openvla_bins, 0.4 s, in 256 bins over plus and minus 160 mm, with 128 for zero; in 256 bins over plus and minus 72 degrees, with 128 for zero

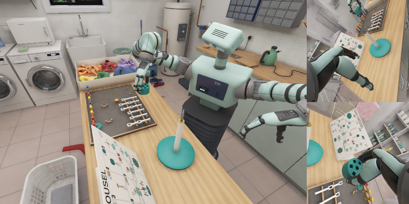R -47 -69 669, -2 79 61, -45 53 -72, 52, tips 13 7 105, 18 72 106, 3 72 105. L 323 105 436, -2 81 59, 97 15 -17, 81, tips 13 10 103, 18 -89 104, 3 -90 105. Base. Camera 647, 2 -80 -60

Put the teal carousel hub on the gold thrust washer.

193 143 70 128 123 125 117 128 128 128 128 128 128 128 128 128 128 128 128 128 128 128 255 128 128 128 128 128 128 128 128 128 128 128 128
